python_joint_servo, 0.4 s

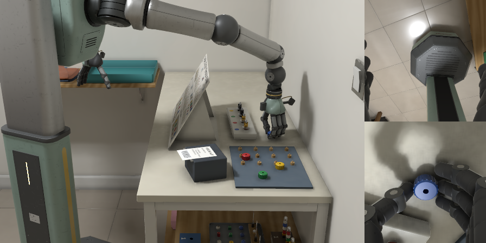R joints 64 66 -91 49 -64 8 -158, 452 -665 19, 0 0 -100, -60 -80 0, 26, tips 0 -22 144, 23 20 146, 0 22 147, -23 19 146. L joints 95 36 -116 113 -67 -5 -105, 454 171 112, 0 0 -100, 0 -100 0, 126, tips 0 76 145, 23 -74 147, 0 -74 147, -23 -74 147. Torso joints 807. Base. Camera -1171 -1075 721, 83 41 -37, 44 -90 -1
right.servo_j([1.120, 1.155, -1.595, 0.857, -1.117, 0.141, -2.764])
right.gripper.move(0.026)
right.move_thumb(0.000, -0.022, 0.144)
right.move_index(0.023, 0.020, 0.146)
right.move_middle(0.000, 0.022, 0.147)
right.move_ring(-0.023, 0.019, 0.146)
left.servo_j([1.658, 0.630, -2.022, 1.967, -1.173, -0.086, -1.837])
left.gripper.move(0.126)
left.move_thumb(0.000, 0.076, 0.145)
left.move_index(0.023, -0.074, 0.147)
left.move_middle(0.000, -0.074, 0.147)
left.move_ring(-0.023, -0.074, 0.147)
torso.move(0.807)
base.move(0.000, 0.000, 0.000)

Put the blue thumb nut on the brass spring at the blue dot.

right.servo_j([1.144, 1.182, -1.588, 0.895, -1.145, 0.125, -2.759])
right.gripper.move(0.011)
right.move_thumb(0.000, -0.015, 0.142)
right.move_index(0.023, 0.016, 0.145)
right.move_middle(0.000, 0.014, 0.145)
right.move_ring(-0.023, 0.015, 0.145)
